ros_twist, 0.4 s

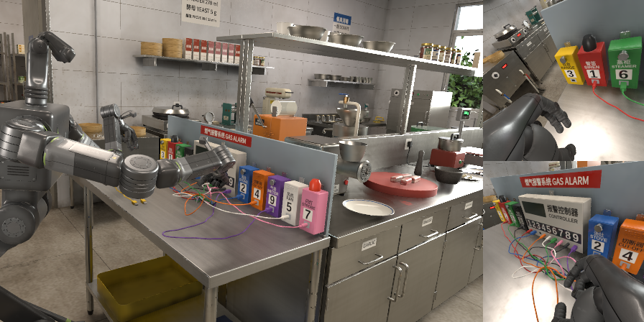R 575 23 134, -48 47 -75, 71 71 -1, 14, tips 17 27 106, 17 67 108, 6 43 74, -10 40 66, -22 39 59. L 301 607 157, 23 -6 -97, -38 -93 -3, 24, tips 15 -27 124, 24 -66 125, 6 -66 125, -10 -40 66, -21 -39 59. Base. Camera 350 -1321 526, 26 94 -21, 97 -25 6

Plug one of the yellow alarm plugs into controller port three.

right_twist: {linear: {x: 0.001, y: -0.008, z: -0.001}, angular: {x: 0.01, y: 0.00, z: 0.00}}
right_gripper: {position: 0.013}
right_thumb: {thumb_x: 0.000, thumb_y: 0.000, thumb_z: 0.000}
right_index: {index_x: 0.000, index_y: 0.000, index_z: 0.000}
right_middle: {middle_x: 0.000, middle_y: 0.000, middle_z: 0.000}
right_ring: {ring_x: 0.000, ring_y: 0.000, ring_z: 0.000}
right_little: {little_x: 0.000, little_y: 0.000, little_z: 0.000}
left_twist: {linear: {x: 0.001, y: -0.009, z: 0.005}, angular: {x: 0.01, y: 0.00, z: 0.00}}
left_gripper: {position: 0.024}
left_thumb: {thumb_x: 0.000, thumb_y: 0.000, thumb_z: 0.000}
left_index: {index_x: 0.000, index_y: 0.000, index_z: 0.000}
left_middle: {middle_x: 0.000, middle_y: 0.000, middle_z: 0.000}
left_ring: {ring_x: 0.000, ring_y: 0.000, ring_z: 0.000}
left_little: {little_x: 0.000, little_y: 0.000, little_z: 0.000}
cmd_vel: {linear: {x: 0.031, y: -0.190}, angular: {z: 0.046}}
